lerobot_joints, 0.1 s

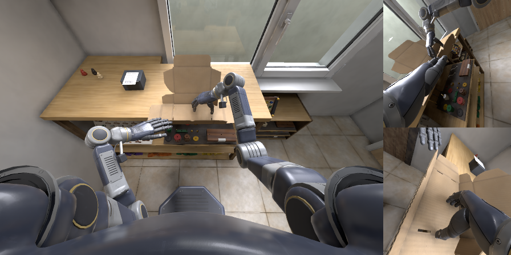R joints 2 42 -11 66 41 -90 -62, 561 -65 817, 2 -1 -100, 24 97 0, 83, tips 15 -2 124, 21 96 126, 4 96 125, -12 97 121, -28 96 107. L joints 26 0 1 113 54 -98 -68, 383 175 819, 16 -23 -96, -53 80 -28, 29, tips 56 -104 74, 27 -143 97, 4 -153 102, -18 -144 98, -40 -123 85. Torso joints 530. Base. Head 0 58. Camera 100 0 1377, 53 0 -85, 0 -100 0
{"right_j1.pos": 2.3, "right_j2.pos": 42.3, "right_j3.pos": -11.4, "right_j4.pos": 66.1, "right_j5.pos": 41.1, "right_j6.pos": -90.5, "right_j7.pos": -62.4, "right_grip.pos": 87, "right_thumb_x.pos": 15.1, "right_thumb_y.pos": -2.5, "right_thumb_z.pos": 124.4, "right_index_x.pos": 21.1, "right_index_y.pos": 95.7, "right_index_z.pos": 125.7, "right_middle_x.pos": 4.3, "right_middle_y.pos": 95.9, "right_middle_z.pos": 125.0, "right_ring_x.pos": -12.3, "right_ring_y.pos": 96.9, "right_ring_z.pos": 121.4, "right_little_x.pos": -27.8, "right_little_y.pos": 96.0, "right_little_z.pos": 106.6, "left_j1.pos": 25.6, "left_j2.pos": 0.0, "left_j3.pos": 1.4, "left_j4.pos": 112.8, "left_j5.pos": 53.7, "left_j6.pos": -98.2, "left_j7.pos": -67.8, "left_grip.pos": 31, "left_thumb_x.pos": 55.8, "left_thumb_y.pos": -103.7, "left_thumb_z.pos": 74.1, "left_index_x.pos": 26.8, "left_index_y.pos": -143.3, "left_index_z.pos": 96.9, "left_middle_x.pos": 4.4, "left_middle_y.pos": -153.1, "left_middle_z.pos": 101.6, "left_ring_x.pos": -17.6, "left_ring_y.pos": -144.4, "left_ring_z.pos": 97.7, "left_little_x.pos": -39.6, "left_little_y.pos": -123.1, "left_little_z.pos": 84.9, "t1.pos": 530.2, "forward.pos": 0.0, "left.pos": 0.0, "turn_left.pos": 0.0, "pan.pos": 0.0, "tilt.pos": 58.0}

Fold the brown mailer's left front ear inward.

{"right_j1.pos": 1.8, "right_j2.pos": 42.4, "right_j3.pos": -12.2, "right_j4.pos": 64.5, "right_j5.pos": 40.1, "right_j6.pos": -90.9, "right_j7.pos": -62.3, "right_grip.pos": 88, "right_thumb_x.pos": 15.0, "right_thumb_y.pos": -2.0, "right_thumb_z.pos": 124.3, "right_index_x.pos": 21.0, "right_index_y.pos": 95.7, "right_index_z.pos": 125.7, "right_middle_x.pos": 6.0, "right_middle_y.pos": 97.8, "right_middle_z.pos": 127.1, "right_ring_x.pos": -12.4, "right_ring_y.pos": 96.8, "right_ring_z.pos": 121.4, "right_little_x.pos": -28.1, "right_little_y.pos": 97.3, "right_little_z.pos": 106.0, "left_j1.pos": 28.1, "left_j2.pos": 7.4, "left_j3.pos": 4.0, "left_j4.pos": 110.8, "left_j5.pos": 53.4, "left_j6.pos": -104.5, "left_j7.pos": -65.6, "left_grip.pos": 30, "left_thumb_x.pos": 55.8, "left_thumb_y.pos": -103.7, "left_thumb_z.pos": 74.1, "left_index_x.pos": 26.7, "left_index_y.pos": -143.4, "left_index_z.pos": 96.7, "left_middle_x.pos": 4.4, "left_middle_y.pos": -153.1, "left_middle_z.pos": 101.6, "left_ring_x.pos": -18.3, "left_ring_y.pos": -144.9, "left_ring_z.pos": 97.2, "left_little_x.pos": -39.6, "left_little_y.pos": -122.2, "left_little_z.pos": 84.9, "t1.pos": 529.5, "forward.pos": 0.0, "left.pos": 0.0, "turn_left.pos": 0.0, "pan.pos": -0.1, "tilt.pos": 57.9}
